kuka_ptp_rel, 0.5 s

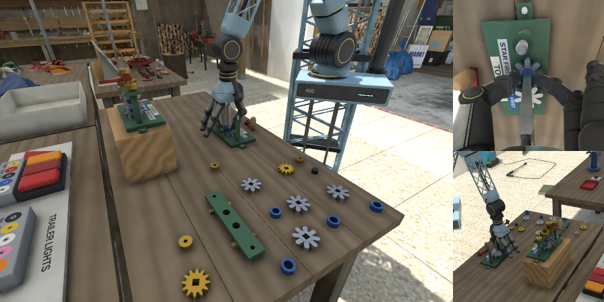R joints 40 24 -4 131 4 25 -1, 405 -332 51, 0 0 -100, 70 -72 0, 24, tips 0 -26 175, 30 102 174, 0 21 177, -30 95 176. Torso joints 451. Base. Camera 1179 -36 436, -79 -31 -52, -36 93 -2

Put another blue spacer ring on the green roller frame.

PTP_REL {A1 -1.20, A2 -7.57, A3 0.02, A4 -1.82, A5 -1.84, A6 9.28, A7 3.81}
GRIP(48.4)
SET_thumb({thumb_x 0.0, thumb_y -12.5, thumb_z 0.4})
SET_index({index_x 0.0, index_y 14.9, index_z -11.0})
SET_middle({middle_x 0.0, middle_y 15.3, middle_z 1.4})
SET_ring({ring_x 0.0, ring_y 18.2, ring_z -10.7})
